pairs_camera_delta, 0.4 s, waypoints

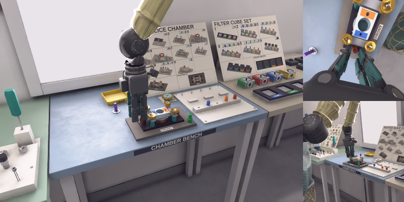R -46 41 723, 2 88 48, 37 44 -82, 22. Base. Camera 440, -2 -88 -48

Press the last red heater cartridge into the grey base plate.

position x=+16 y=-39 z=-14 rotation rx=+0.0 ry=+0.2 rz=+0.2 | base forward=+0 left=+0 turn_left=+0.0
